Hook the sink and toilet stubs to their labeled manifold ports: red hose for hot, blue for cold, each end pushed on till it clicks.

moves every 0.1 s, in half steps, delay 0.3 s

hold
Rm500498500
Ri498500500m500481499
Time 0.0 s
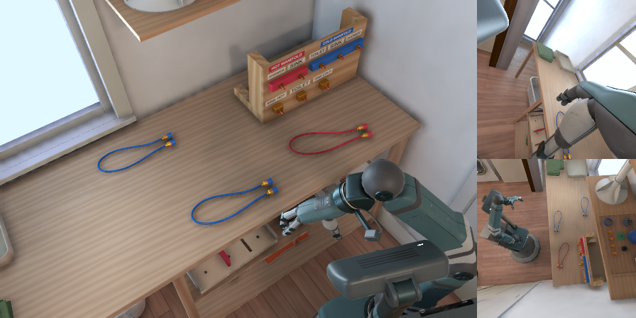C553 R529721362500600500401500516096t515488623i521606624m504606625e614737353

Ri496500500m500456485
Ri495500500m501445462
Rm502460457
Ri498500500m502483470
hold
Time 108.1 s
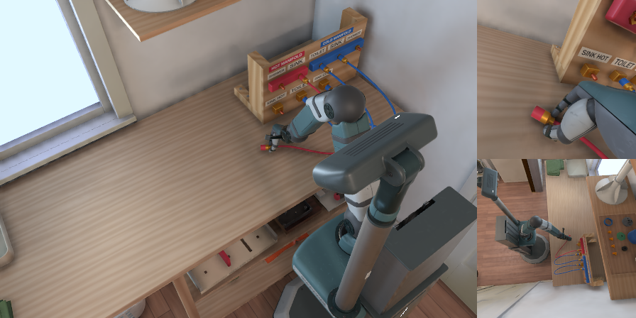C553 R515818506467594495501506600011t515529625i515565626m506544574e555694436

Rt500505500i501494500
Rt500503500i500497500
Rt501511496i502488495m500500499
Rt502523490i504477489m500500497
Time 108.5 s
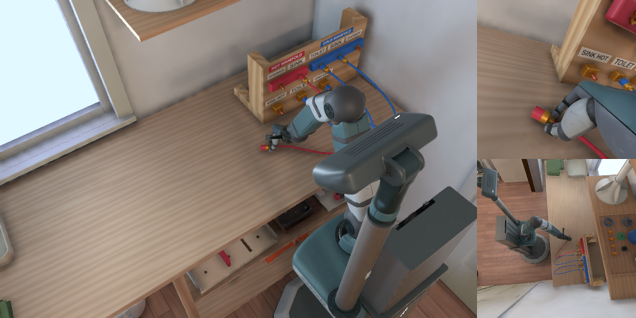C553 R515818506467594495501506600003t515533625i516559626m506544574e555694436

Rt504531485i506470484
R500496500t504532486i505470484m500500497
R502476501496506503500m500500497
R504458505493512505500m500500497
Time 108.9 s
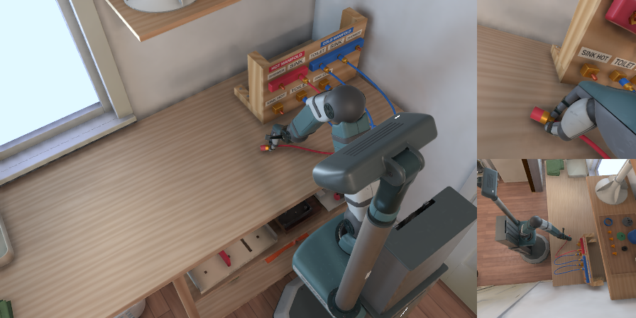C553 R515818506467594495501506600000t515535624i518556625m506544572e555694436

R510462507489520508500i506469484m500500497
R511476508485526512500
R515488510482530513500m500500497
R521494511483532511500
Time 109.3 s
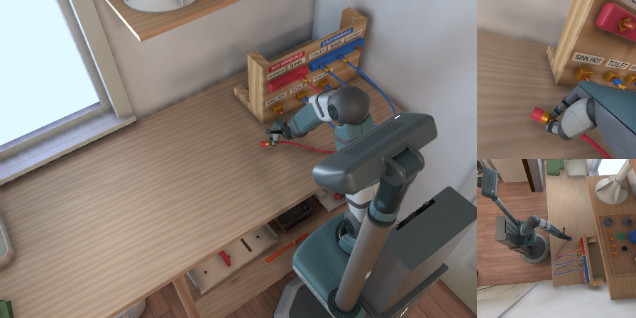C553 R515812507464593494507510599000t515536624i517556625m506544569e557692433

R530494516484532510500t505532485m500500497
R542490524485534508500
R557484532486534506500m500501498
R573478538486534504500
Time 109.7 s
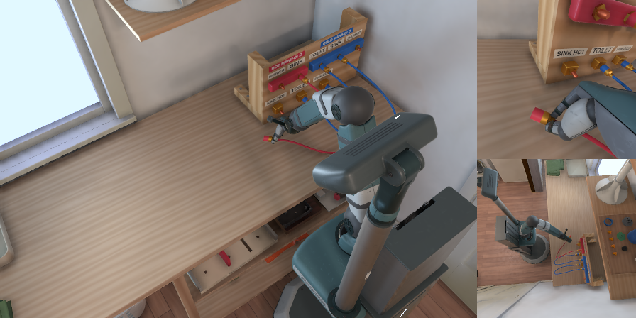C553 R520809509453588492530525592000t514535624i516556625m507544565e560691432

R568478534484534505500
R556482527484534505500
R540490519485534508500
R526494511485534508500
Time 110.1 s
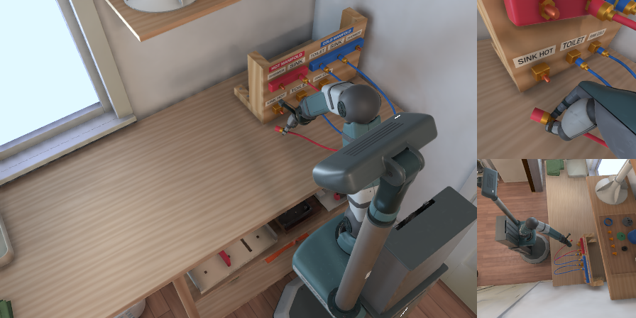C553 R532805517447585494551537577000t514535624i516556625m507545563e564691432

R514496507485534508500
R505498512485532508500
R495500522488524505500
R487500529492514503500
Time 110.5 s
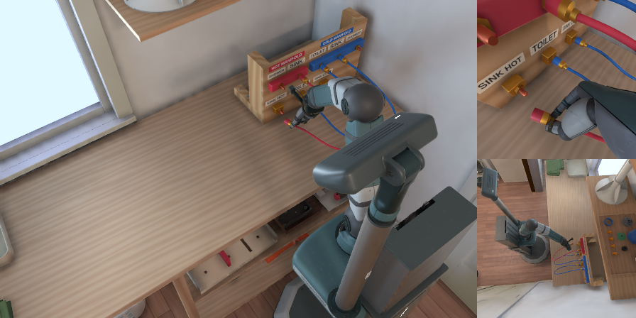C553 R538803519442581498565547560000t514535624i516556625m507545563e565691434

R489500521
hold
hold
hold
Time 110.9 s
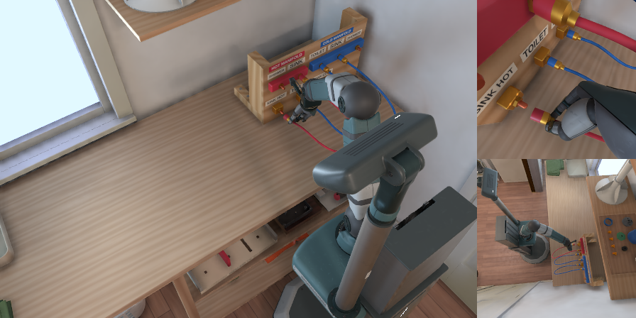C553 R536803524439579501571554545000t514535624i516556625m507545563e564694438

hold
R496502503498514504500
R489506508496526507500
R487504511497518505500
R490500515499506502500
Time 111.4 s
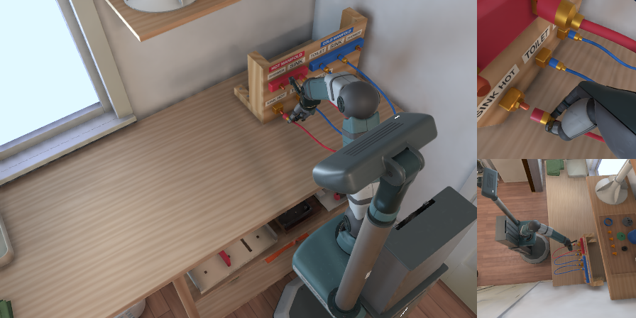C553 R536803525439579501571554545000t514535624i516556625m507545563e564694439

R492500516
R490500515
R485498515500498500500
R483498516
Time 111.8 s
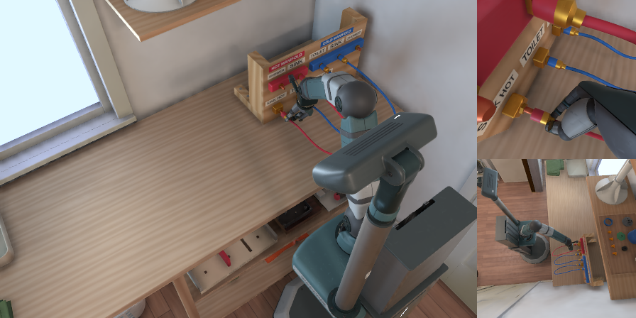C553 R533804528436577507574558535000t514535624i516556625m507545563e563696441

R480498517502496501500
R480496517
R495496504502500501500
R511496497
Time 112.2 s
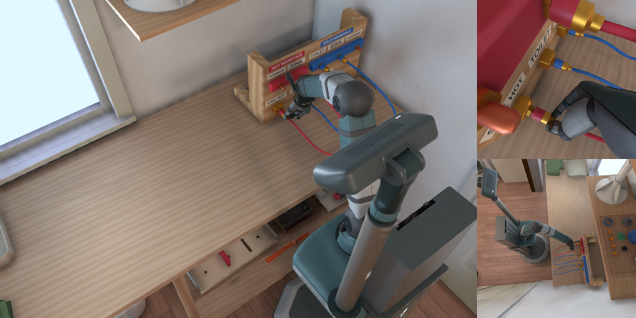C553 R531804530436577506573558536000t513536624i516557626m507545563e562697443

R514496496502502501500
hold
hold
R507492499
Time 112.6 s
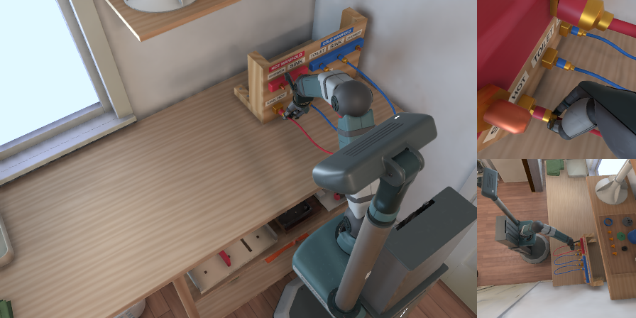C553 R531805530437577506573558536000t513540623i516555625m507545563e562697443

hold
hold
hold
R506490501t505527487i506471484m500500499
Rt504521491i504477489m500499501
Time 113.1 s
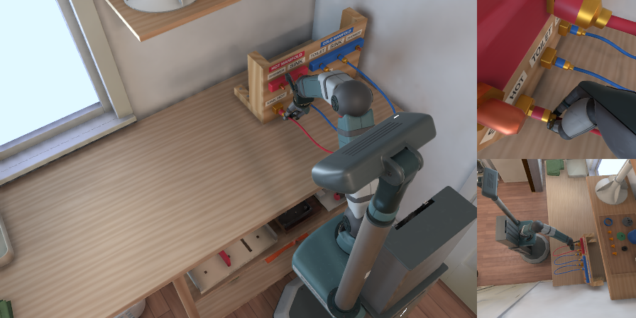C553 R531805530437577506573558536000t514540623i516553625m507545563e562697443

R505488503t503506497i501494496m500499505
R508486502t502492501i499508500m500500507
R516478499502502501500t501489501i498511500m500499509
R522468493t502490501i499510501
R518464482
R512458477501498498500t500499500i500501500
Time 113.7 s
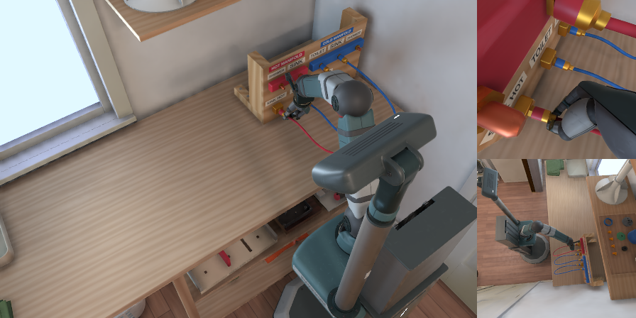C553 R531804530437577506574558535000t514537623i516557625m507544568e562697443

R503450463501492498500
R493444449501488498500i500499500
R480444435501488498500
R472446429500490500500
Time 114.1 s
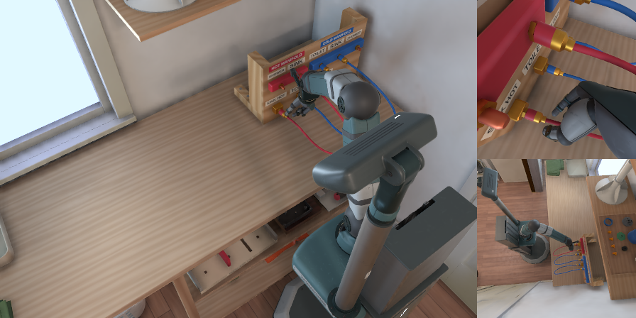C553 R535795526437577507574557536011t515528624i515565625m507543574e565691434

R467446426497490501500
R464446427497492501500
R462448426497492501500
R463448429497490501500
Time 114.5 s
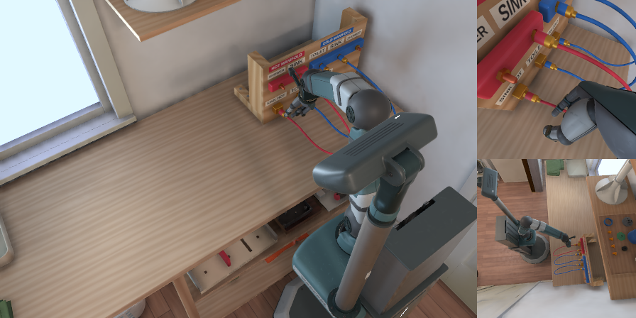C553 R532784514437577503571556542011t515529624i515565625m507543574e566686422

R470458441497490501500
R475470457500492500500
R484484478
hold
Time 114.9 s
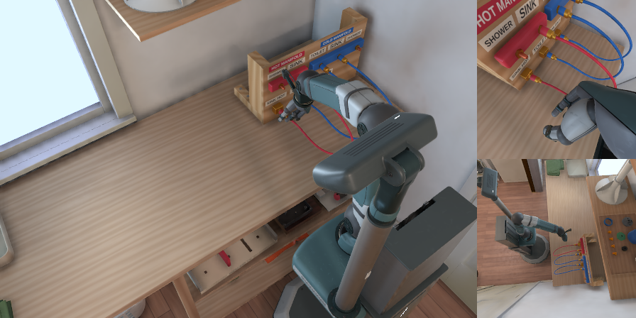C553 R525773498436577498568557546010t515529624i515565625m507543574e570683406

R496500498498500499500
hold
hold
hold
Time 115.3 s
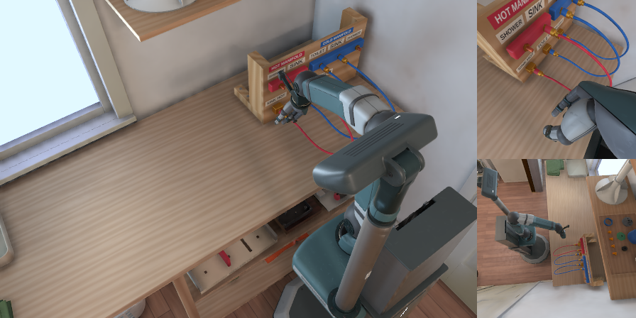C553 R522769492436577496566557549010t515529624i515565625m507543574e571682401

hold
hold
hold
hold
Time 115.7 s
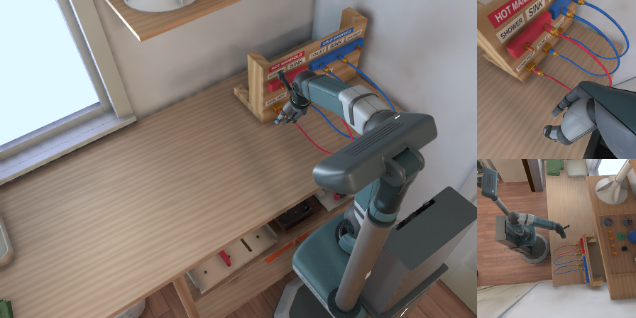C553 R522769492436577495566558548010t515529624i515565625m507543574e571682401

hold
hold
hold
hold
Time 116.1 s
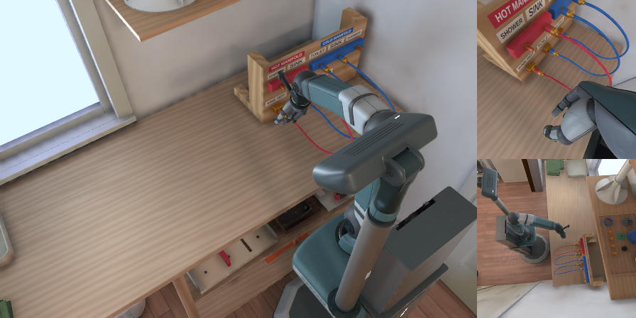C553 R522769492436577495566558548010t515529624i515565625m507543574e571682401

done
